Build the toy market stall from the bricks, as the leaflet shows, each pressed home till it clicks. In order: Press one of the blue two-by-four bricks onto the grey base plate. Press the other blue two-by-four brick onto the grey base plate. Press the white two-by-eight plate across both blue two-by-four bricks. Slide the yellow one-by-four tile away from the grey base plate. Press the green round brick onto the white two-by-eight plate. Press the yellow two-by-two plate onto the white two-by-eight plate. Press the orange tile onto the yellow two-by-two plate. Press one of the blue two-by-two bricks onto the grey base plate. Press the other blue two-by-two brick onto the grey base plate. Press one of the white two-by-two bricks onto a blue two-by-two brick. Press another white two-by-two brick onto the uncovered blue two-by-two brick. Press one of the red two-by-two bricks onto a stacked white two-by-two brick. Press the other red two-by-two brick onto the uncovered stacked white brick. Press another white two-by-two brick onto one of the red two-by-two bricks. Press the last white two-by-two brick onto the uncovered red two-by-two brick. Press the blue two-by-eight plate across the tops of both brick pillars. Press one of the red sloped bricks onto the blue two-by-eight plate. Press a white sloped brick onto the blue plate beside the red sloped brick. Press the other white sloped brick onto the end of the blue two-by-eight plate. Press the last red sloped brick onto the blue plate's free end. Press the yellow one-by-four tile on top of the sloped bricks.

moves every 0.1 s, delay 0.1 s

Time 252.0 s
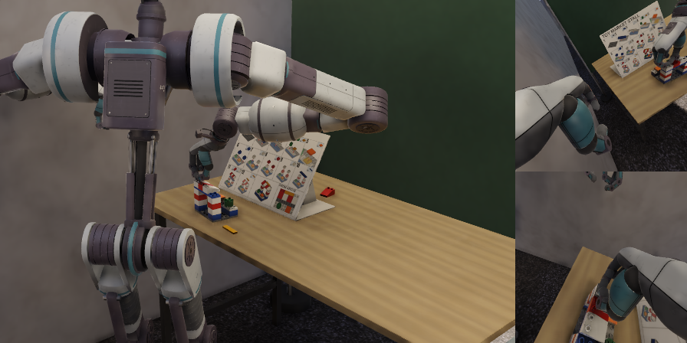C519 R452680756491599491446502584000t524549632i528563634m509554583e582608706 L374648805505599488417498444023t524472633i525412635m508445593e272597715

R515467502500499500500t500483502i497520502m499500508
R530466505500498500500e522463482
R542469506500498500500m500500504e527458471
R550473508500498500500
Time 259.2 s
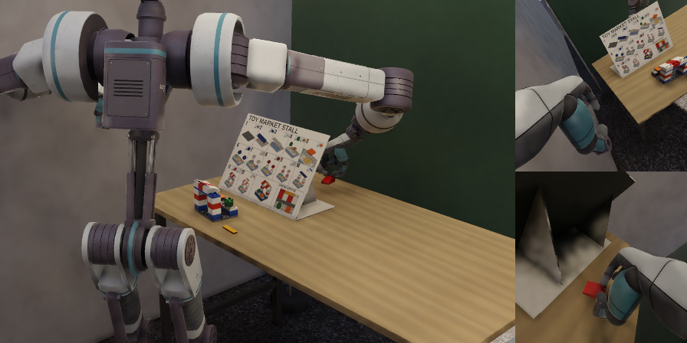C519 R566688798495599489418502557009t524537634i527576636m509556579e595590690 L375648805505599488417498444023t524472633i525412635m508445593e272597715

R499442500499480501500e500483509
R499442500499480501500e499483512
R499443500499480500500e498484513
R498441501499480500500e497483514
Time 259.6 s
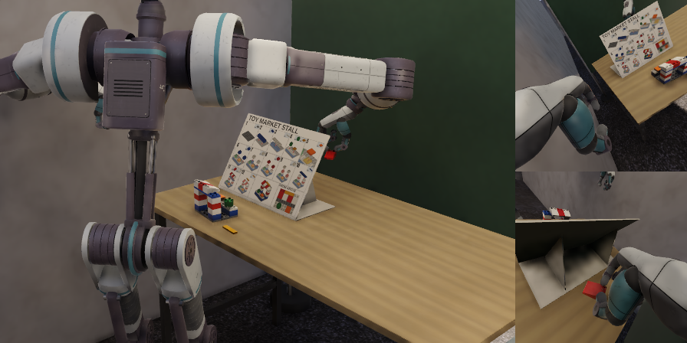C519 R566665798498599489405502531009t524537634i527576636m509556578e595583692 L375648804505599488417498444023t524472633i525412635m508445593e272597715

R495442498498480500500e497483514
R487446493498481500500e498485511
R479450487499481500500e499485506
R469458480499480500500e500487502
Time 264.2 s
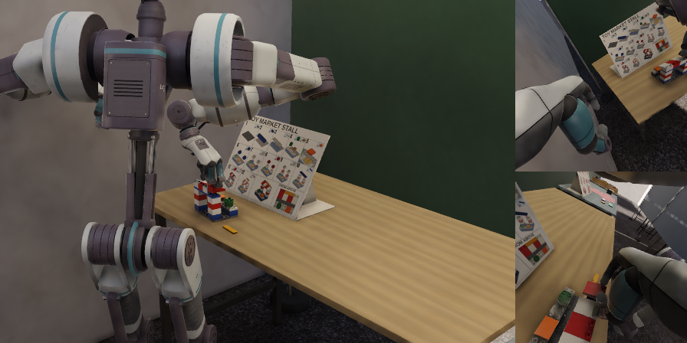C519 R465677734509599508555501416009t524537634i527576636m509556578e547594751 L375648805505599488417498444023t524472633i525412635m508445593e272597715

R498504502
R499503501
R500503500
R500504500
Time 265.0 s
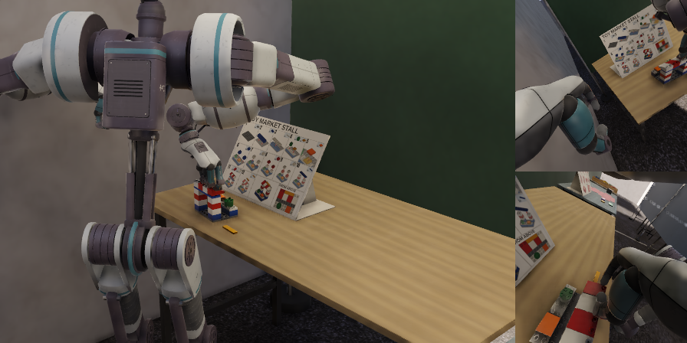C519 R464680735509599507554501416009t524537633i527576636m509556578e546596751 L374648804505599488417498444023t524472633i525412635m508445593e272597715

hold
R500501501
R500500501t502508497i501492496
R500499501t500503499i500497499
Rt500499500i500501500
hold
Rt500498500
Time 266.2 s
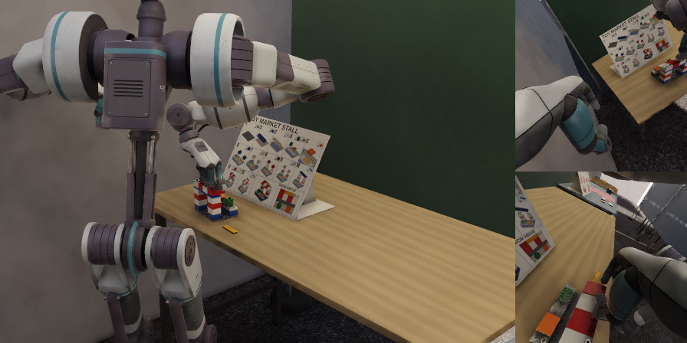C519 R464680735509599507554501416012t524534633i526581636m509554586e546595752 L375648805505599488417498444023t524472633i525412635m508445593e272597715

R500499499t500502500i500498500m500501505
R500497499t500505500i501495500
R500494500
R501495501t500498500i501495500
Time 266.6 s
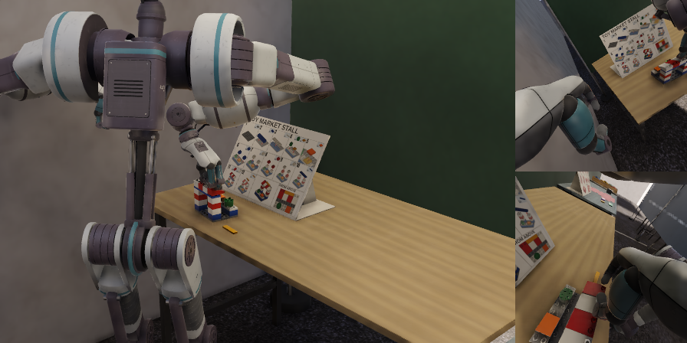C519 R464679735509599507554501416009t524537633i526579635m509554593e546595752 L375648805505599488417498444023t524472633i525412635m508445593e272597715

R501497502i500495500
Ri500495500
R500500502i500495500
R500501501501500500500i501495500
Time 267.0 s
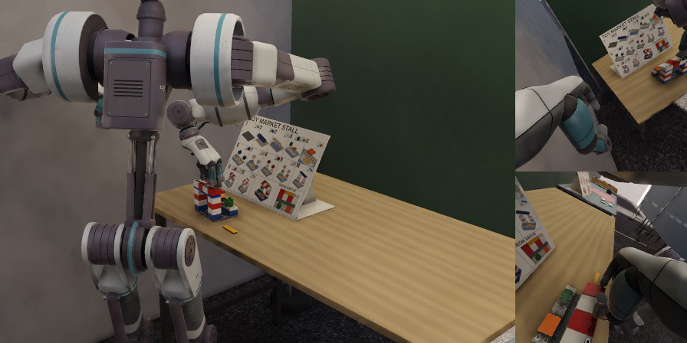C519 R464678736509599507554501416008t524535634i527572635m509555593e546594751 L375648805505599488417498444023t524472633i525412635m508445593e272597715

Ri501495500
R500501500t500501500i500499500
Rt500504499i500498499m500500499
R500504500t500502500i500499500m499500500
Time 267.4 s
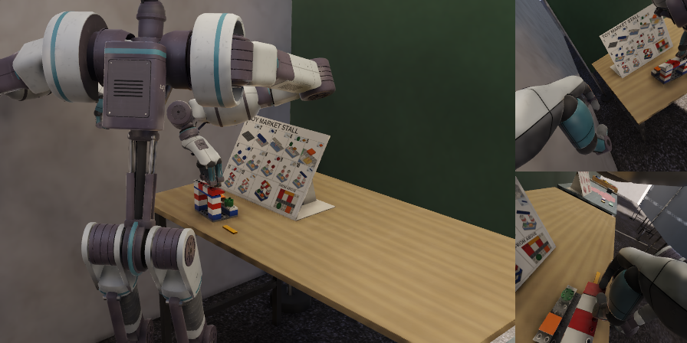C519 R464678736509599508554502416005t524535634i528567635m509555593e546594751 L375648805505599488417498444023t524472633i525412635m508445593e272597715

R500507500t500504500i500498500
R500509500t500506500
R500508500t500507500
R500510500t500506500
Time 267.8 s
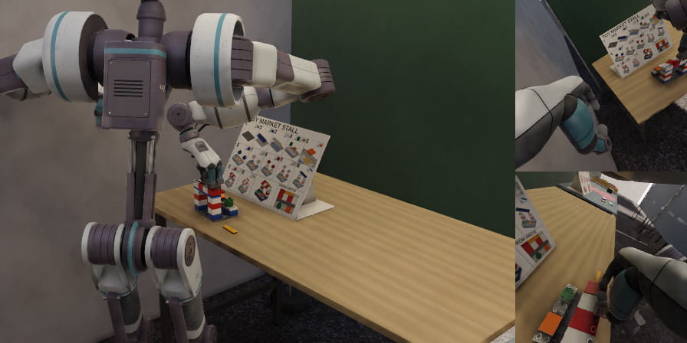C519 R464680736509599508554502416000t524540633i528565634m508554593e546595751 L375648805505599488417498444023t524472633i525412635m508445593e272597715

R501513500t500504499i500499500m501500499
R501513499500500500500t501507497i501496498m501500496
R502511498t501508498i501493497
Rm500500496
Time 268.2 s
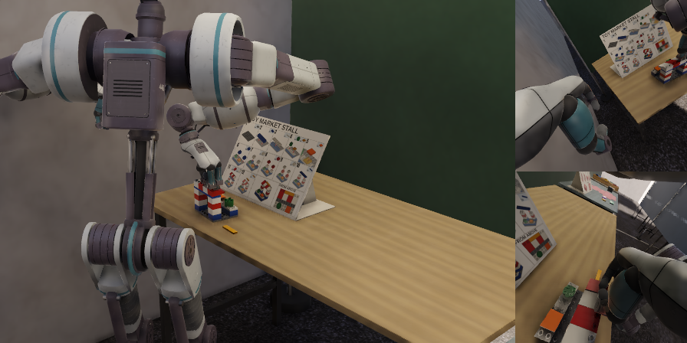C519 R464681737509599509554503416000t524544631i528564634m509554592e546596751 L374648804505599488417498444023t524472633i525412635m508445593e272597715

Rm500500496
Rt501508500i501495498m500500496
Rm500500496
hold
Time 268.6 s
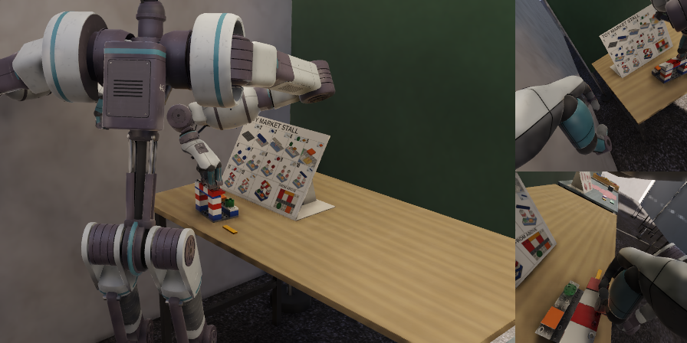C519 R464681737508599509554503416000t524545629i529561632m509555586e546596751 L374648804505599488417498444023t524472633i525412635m508445593e272597715

R502510498i501495498m500500496
R502512498
R502514498m500500497
R502516498m500501497
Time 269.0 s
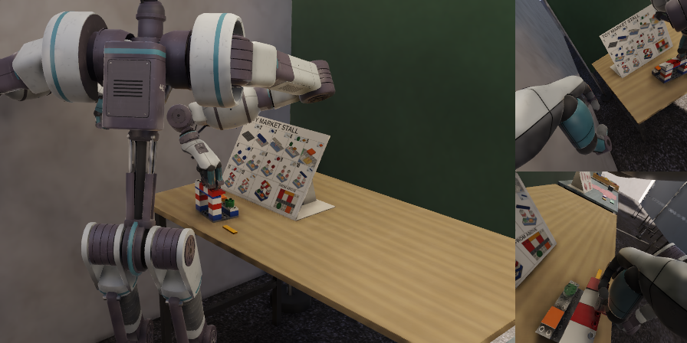C519 R464681737508599509554503416000t524546629i530561632m509555581e546596751 L374648804505599488417498444023t524472633i525412635m508445593e272597715

R502518498e496507500
R502519498e496507501
hold
hold
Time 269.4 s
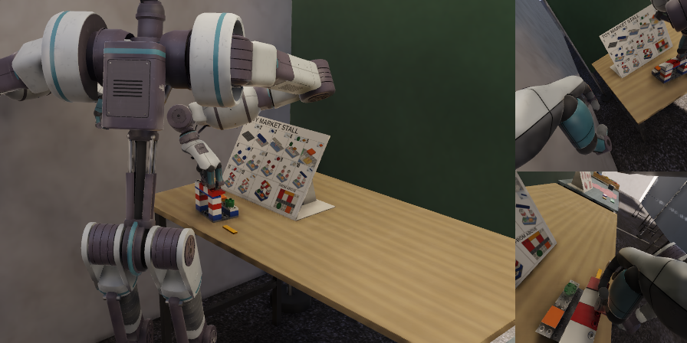C519 R464682737508599510554504416000t525546628i530561632m509556579e546595751 L374648804505599488417498444023t524472633i525412635m508445593e272597715

R503518498
R503517498
R502513498
R502507498
R502501498
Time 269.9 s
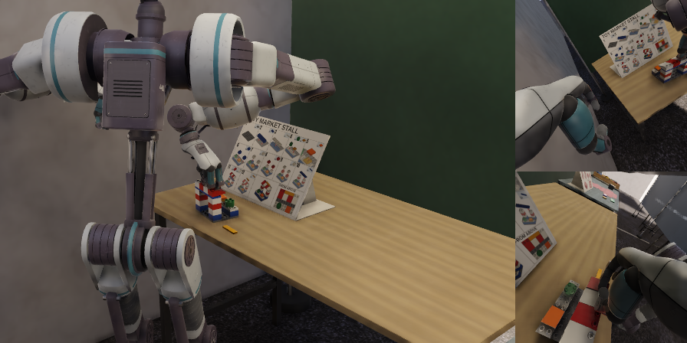C519 R464682737508599510554504416000t525546629i530561632m509556578e546595751 L374648804505599488417498444023t524472633i525412635m508445593e272598715

R502496498t501508500
R501491499t501508499i500493497
R500487499t501508498i500492496
R500490499t502509497i501494496
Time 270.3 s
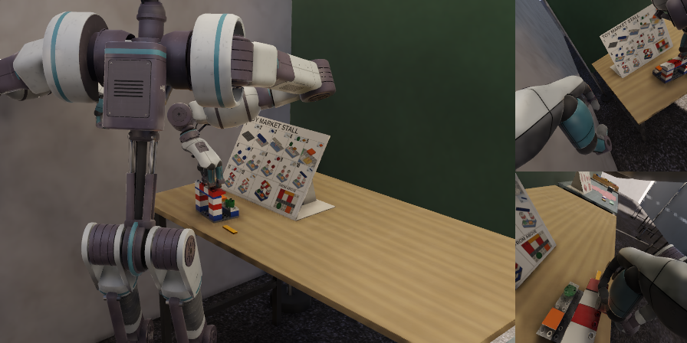C519 R464679736509599509554503416000t524548632i529562634m509556578e546595751 L375648805505599488417498444023t524472633i525412635m508445593e272597715

R500496500t502508497i501495496
Rt501507498i499496497m500500501
R500500500t501508497i500494496 L500500500
Rt501505498i500495497m500501498 L500500500
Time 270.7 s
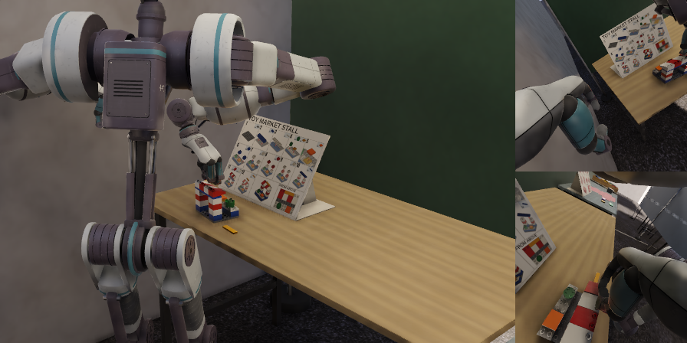C519 R464677736509599509554502416000t524549632i529563635m509556579e547593752 L374648805505599489417498444023t524472633i525412635m508445593e272597715

R504501501t501500500i500500499m500501497
R510503504t501499500i500501499m500500501
R510505504t501499500m500499505
R505507502i501500500m500499506
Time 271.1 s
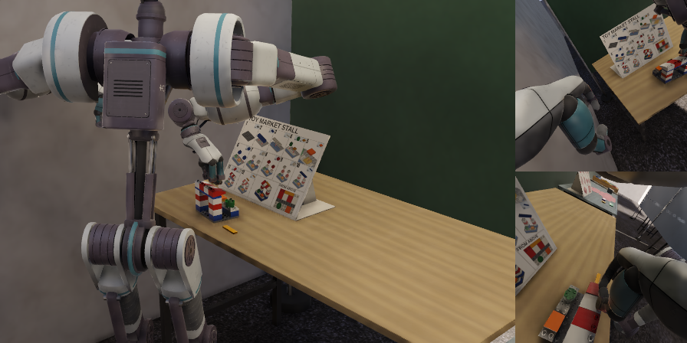C519 R466677737509599509555502416000t523548632i528565635m509556577e548593751 L374647805505599489417498444023t524472633i525412635m508445593e272597715

R500508500m500499505
R499508499
R500508499t501503499i500497498m500499502
R500509499t501506497i501493496m499500500
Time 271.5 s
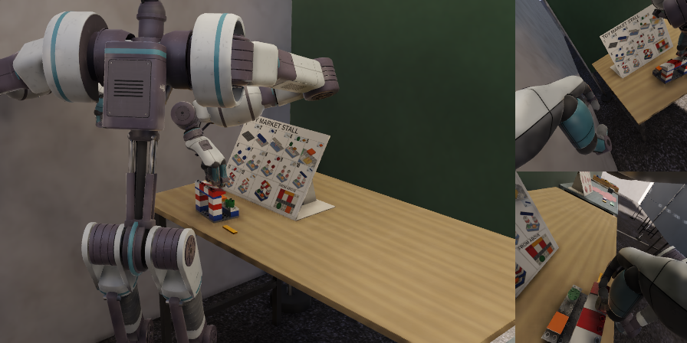C519 R467680737509599509554502416000t524548632i529565635m509555584e549594750 L375647805505599488417498444023t524472633i525412635m508445593e272597715

R500509500t501508496i501492495m500501497
R500509500t500503499i500497499m500500496
R500509500t500499501i499501501m500500496
R500510499t500501500i500499499m500500499
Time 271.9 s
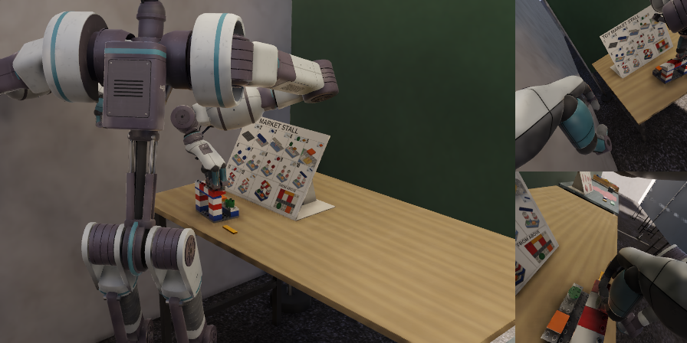C519 R467682737509599509554502416000t524549631i529564634m509555582e548596750 L375647805505599488417498444023t524472633i525412635m508445593e272597715

R500513499t501505499i501495498m500500501
R500516499t501507499i501493497m500501500
Rt501507499
R500516498m500501498
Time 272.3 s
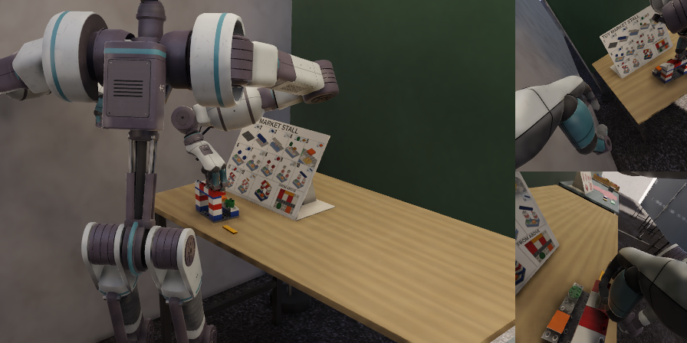C519 R467683738509599509554503416000t524549629i529564633m509555581e549596749 L374648804505599488417498444023t524472633i525412635m508445593e272597715

Rt501508500i501492498
hold
hold
R499507499
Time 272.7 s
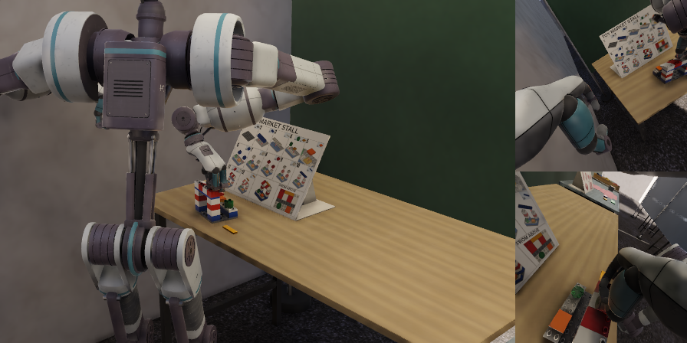C519 R468683737508599509554503416000t524549629i528563632m509556579e549596749 L375648804505599488417498444023t524472633i525412635m508445593e272597715

R499501500t502512497i502489495
R499494500t502513496i502488494
R499488500t502512495
R500484499t502505497i501496496m500499503
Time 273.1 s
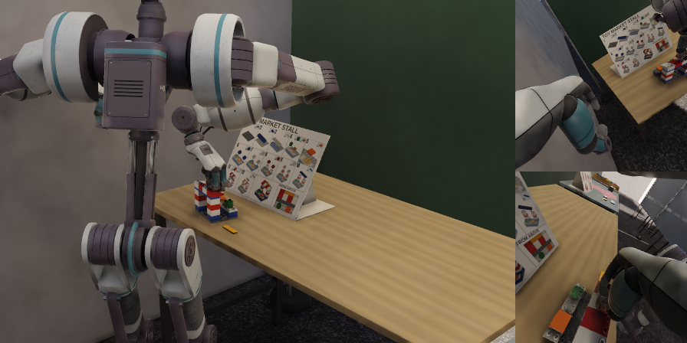C519 R467682737509599509554503416000t524550631i529563634m509556579e549596749 L375648805505599488417498444023t524472633i525412635m508445593e272597715

R501486498500501500500t501491501i498511500m500500507e502489501
R502488495500506500500t500482501i496520501m500497510
R504491493500512500500t500482502i497515501m500499510
R506495490499516500500t500488502i498512501m500500507
